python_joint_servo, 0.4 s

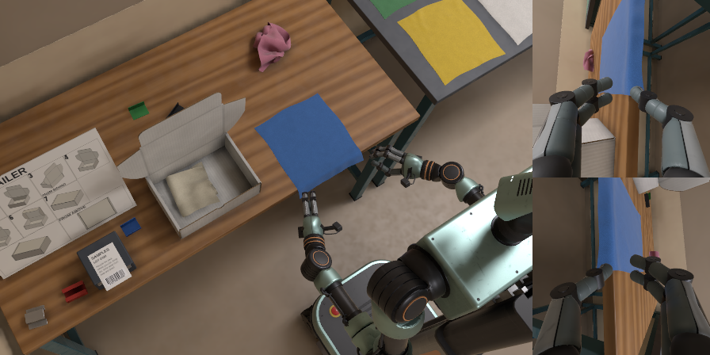R joints -27 1 107 68 -35 -63, 437 -118 845, 77 53 -36, 42 0 91, 22, tips 0 -20 146, 12 19 146, -12 19 147. L joints -28 3 108 69 -33 -62, 433 133 845, 78 -51 -36, -42 0 -91, 23, tips 0 21 145, 12 -19 146, -12 -19 146. Torso joints 761. Base. Camera 63 644 2476, 28 -25 -93, -54 -84 6
right.servo_j([-0.472, 0.014, 1.874, 1.179, -0.609, -1.091])
right.gripper.move(0.022)
right.move_thumb(0.000, -0.020, 0.146)
right.move_index(0.012, 0.019, 0.146)
right.move_middle(-0.012, 0.019, 0.147)
left.servo_j([-0.495, 0.059, 1.888, 1.212, -0.568, -1.082])
left.gripper.move(0.023)
left.move_thumb(0.000, 0.021, 0.145)
left.move_index(0.012, -0.019, 0.146)
left.move_middle(-0.012, -0.019, 0.146)
torso.move(0.761)
base.move(0.000, 0.000, 0.000)

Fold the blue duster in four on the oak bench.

right.servo_j([-0.477, 0.010, 1.645, 1.901, -0.574, -1.945])
right.gripper.move(0.023)
right.move_thumb(0.000, -0.020, 0.145)
right.move_index(0.012, 0.020, 0.146)
right.move_middle(-0.012, 0.020, 0.146)
left.servo_j([-0.497, 0.039, 1.655, 1.976, -0.551, -1.995])
left.gripper.move(0.022)
left.move_thumb(0.000, 0.020, 0.145)
left.move_index(0.012, -0.020, 0.146)
left.move_middle(-0.012, -0.019, 0.147)
